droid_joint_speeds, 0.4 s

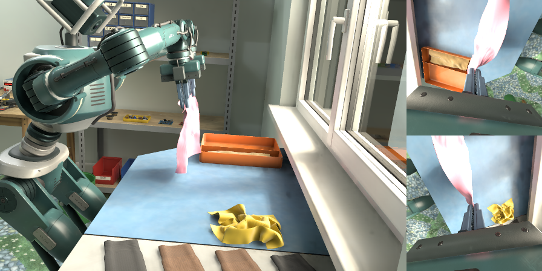R joints 117 31 -89 110 107 -94 -10, 399 -80 1004, 18 1 -98, 98 -1 18, 2. L joints 112 34 -83 111 105 -99 -12, 400 100 1006, 17 0 -99, -99 0 -17, 2. Torso joints 268. Base. Camera 520 -1227 1242, -5 96 -28, 100 7 6

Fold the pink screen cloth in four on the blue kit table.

[0.13, 0.05, 0.16, 0.19, 0.21, -0.10, 0.17, 0.98, 0.13, 0.02, 0.15, 0.18, 0.21, -0.08, 0.23, 0.99, 0.000, 0.000, 0.000, 0.000]
